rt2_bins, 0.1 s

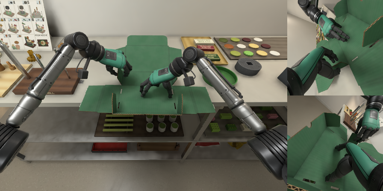R 532 -56 865, 2 3 -100, 11 99 3, 96, tips 15 -13 122, 24 106 124, 6 107 125, -10 40 67, -21 39 60. L 610 102 918, 41 0 -91, -3 100 -2, 25, tips 16 -27 124, 24 -68 125, 6 -68 125, -10 -41 66, -21 -39 59. Base. Head 0 41. Camera 128 -1 1304, 67 0 -74, 0 -100 0

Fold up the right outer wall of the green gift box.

0 128 128 128 128 128 128 0 128 128 128 128 128 128 128 128 128 128 128 128 128 128 128 128 128 128 128 128 128 190 127 134 130 128 125 129 128 125 129 128 128 130 128 128 129 128 128 128 128 128
